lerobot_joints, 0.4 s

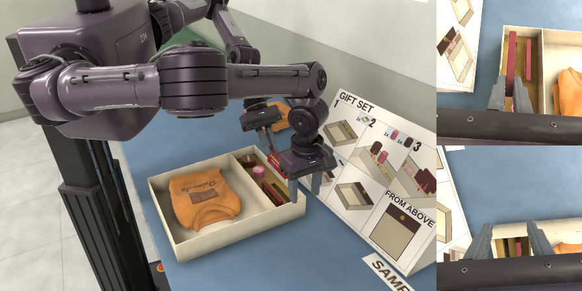R joints 100 13 -115 82 -69 13 32, 519 -46 142, 0 0 -100, -80 -60 0, 50. L joints 94 74 -124 130 -24 -13 -103, 415 140 134, 39 -51 -77, -80 -60 0, 10. Torso joints 792. Base. Camera 537 -709 706, -26 80 -54, 96 25 -9
{"right_j1.pos": 100.5, "right_j2.pos": 13.1, "right_j3.pos": -114.6, "right_j4.pos": 81.8, "right_j5.pos": -69.2, "right_j6.pos": 13.1, "right_j7.pos": 32.2, "right_grip.pos": 45, "left_j1.pos": 94.1, "left_j2.pos": 74.3, "left_j3.pos": -124.2, "left_j4.pos": 130.3, "left_j5.pos": -24.0, "left_j6.pos": -13.2, "left_j7.pos": -103.2, "left_grip.pos": 9, "t1.pos": 792.4, "forward.pos": 0.0, "left.pos": 0.0, "turn_left.pos": 0.0}

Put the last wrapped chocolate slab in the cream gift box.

{"right_j1.pos": 100.5, "right_j2.pos": 13.1, "right_j3.pos": -114.5, "right_j4.pos": 81.9, "right_j5.pos": -69.2, "right_j6.pos": 13.1, "right_j7.pos": 32.3, "right_grip.pos": 45, "left_j1.pos": 90.1, "left_j2.pos": 64.3, "left_j3.pos": -122.4, "left_j4.pos": 126.6, "left_j5.pos": -20.9, "left_j6.pos": -17.3, "left_j7.pos": -98.9, "left_grip.pos": 0, "t1.pos": 792.2, "forward.pos": 0.0, "left.pos": -0.2, "turn_left.pos": 0.0}
